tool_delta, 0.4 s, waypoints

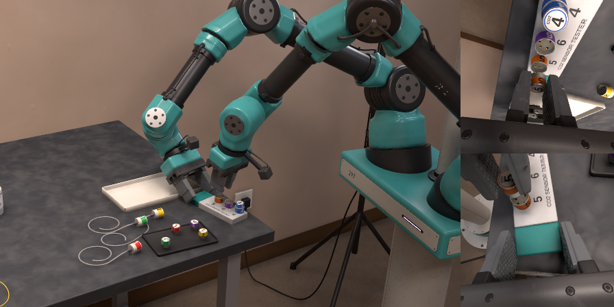R -34 851 1637, 55 65 -52, -69 0 -73, 54. L 21 806 1605, -20 96 18, -69 0 -73, 18. Camera 875, 2 41 91, 100 -5 0

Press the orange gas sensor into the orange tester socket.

R500500500500500500490 L505501515500499500482
